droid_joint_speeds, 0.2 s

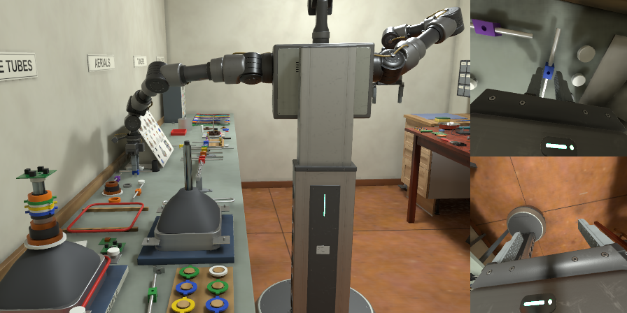R joints 137 52 -128 131 -74 21 156, 398 -357 313, 0 -1 -100, 11 -99 1, 110. L joints 63 87 -107 59 -50 20 -20, 238 799 34, -1 0 -100, 100 1 -1, 25. Torso joints 751. Base. Camera -1587 219 516, 97 6 -23, 6 -100 -2

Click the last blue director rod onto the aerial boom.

[-0.01, -0.01, 0.00, -0.01, 0.00, 0.00, 0.00, 0.00, -0.12, -0.09, -0.05, -0.09, 0.16, 0.09, 0.07, 0.78, 0.000, 0.000, 0.000, 0.00]
